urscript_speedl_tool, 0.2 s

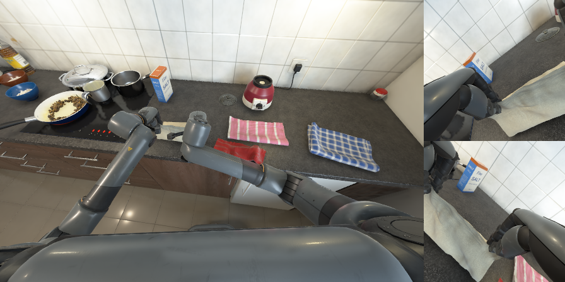R -68 498 417, -2 97 24, -4 -24 97, 0, tips 15 44 123, 24 50 125, 6 51 126, -13 47 121. L -247 499 445, 1 97 25, -4 25 -97, 0, tips 15 -39 124, 24 -50 125, 6 -50 125, -13 -48 121. Base. Head -2 55. Camera 1511, 0 82 57, 100 0 0

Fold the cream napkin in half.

speedl(in_tool([-0.012, 0.089, 0.050, 0.48, -0.02, -0.01]), a=5) # right
rq_move(255) # right
set_thumb([0.000, 0.000, 0.000]) # right
set_index([0.000, 0.000, 0.000]) # right
set_middle([0.000, 0.000, 0.000]) # right
set_ring([0.000, 0.000, 0.000]) # right
speedl(in_tool([0.007, -0.091, 0.046, -0.46, 0.03, -0.01]), a=5) # left
rq_move(255) # left
set_thumb([0.000, 0.000, 0.000]) # left
set_index([0.000, 0.000, 0.000]) # left
set_middle([0.000, 0.000, 0.000]) # left
set_ring([0.000, 0.000, 0.000]) # left
set_base([0.000, 0.000, 0.00])
set_head([0.00, 0.00])
